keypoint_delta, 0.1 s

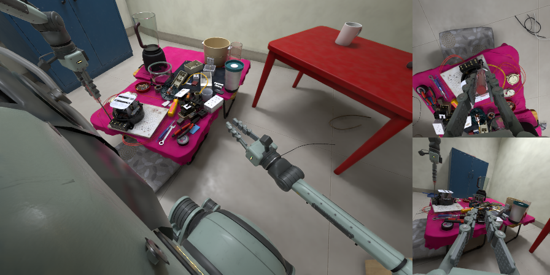R 99 429 399, -56 0 83, 83 0 56, 20. L -464 403 561, 1 100 0, -87 0 50, 20. Camera 605, 0 78 62, 100 0 0

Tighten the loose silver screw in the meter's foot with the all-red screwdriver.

R500500500500500500500500500 L500501498520500495482500509
